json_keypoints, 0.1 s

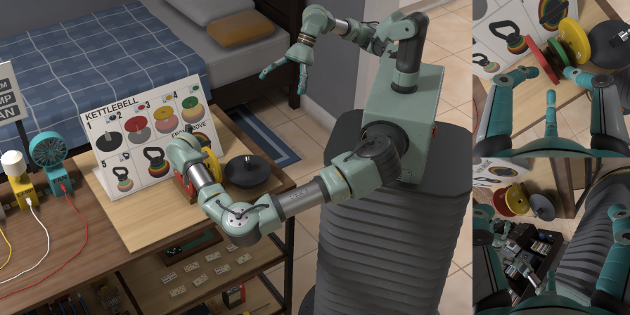R 407 -235 1079, 20 57 -80, -97 -1 -25, 142, tips 0 -94 139, 82 47 139, -81 47 139. L 607 145 997, 26 -56 -78, -72 -66 23, 46, tips 0 31 147, 26 -16 147, -27 -16 147. Base. Camera -57 1368 2202, 29 -70 -65, -94 -35 -4
{"right": {"points": [383.6, -303.3, 1174.6, 485.8, -233.8, 1099.0, 328.8, -236.0, 1058.6], "thumb": [0.0, -94.1, 139.4], "index": [81.7, 47.0, 139.2], "middle": [-81.1, 46.6, 138.9]}, "left": {"points": [575.6, 212.0, 1091.0, 583.5, 123.1, 1004.3, 631.0, 166.5, 989.4], "thumb": [0.0, 31.4, 146.8], "index": [26.5, -15.7, 146.9], "middle": [-26.7, -15.6, 146.6]}, "base": [0.0, 0.0, 0.000]}

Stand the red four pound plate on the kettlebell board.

{"right": {"points": [383.6, -301.8, 1175.0, 485.6, -232.6, 1099.0, 328.7, -235.8, 1058.4], "index": [81.7, 47.0, 139.3], "middle": [-80.6, 46.6, 139.5]}, "left": {"points": [576.8, 211.4, 1089.9, 584.6, 122.3, 1003.2, 632.4, 166.0, 988.2], "index": [26.7, -16.0, 147.0], "middle": [-27.0, -15.2, 147.0]}, "base": [0.0, 0.1, 0.000]}
